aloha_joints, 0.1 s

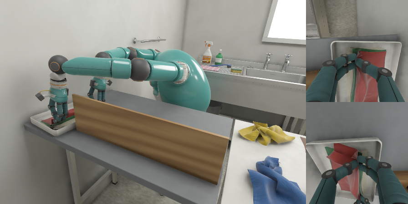R joints 140 -9 -91 26 104 -83 -68, 532 249 48, 23 1 -97, -66 74 -15, 0, tips 0 -6 142, 12 8 144, -12 9 145. L joints 119 71 -86 59 -77 80 -33, 678 382 48, 18 -4 -98, 66 -73 15, 0, tips 0 5 141, 12 -9 144, -12 -8 144. Torso joints 357. Base. Camera 463 1129 425, -24 -89 -38, -97 24 5
[2.072, 1.240, -1.505, 1.030, -1.351, 1.392, -0.582, 0.00, 0.000, 0.005, 0.141, 0.012, -0.009, 0.144, -0.012, -0.008, 0.144, 2.449, -0.162, -1.585, 0.449, 1.813, -1.453, -1.195, 0.00, 0.000, -0.006, 0.142, 0.012, 0.008, 0.144, -0.012, 0.009, 0.145, 0.357, 0.000, 0.000, 0.000]

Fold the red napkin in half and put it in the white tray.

[2.072, 1.237, -1.505, 1.023, -1.351, 1.392, -0.586, 0.00, 0.000, -0.010, 0.133, 0.012, 0.006, 0.138, -0.012, 0.006, 0.138, 2.451, -0.151, -1.588, 0.477, 1.808, -1.442, -1.177, 0.00, 0.000, 0.010, 0.133, 0.012, -0.007, 0.137, -0.012, -0.005, 0.138, 0.357, 0.000, 0.000, 0.000]
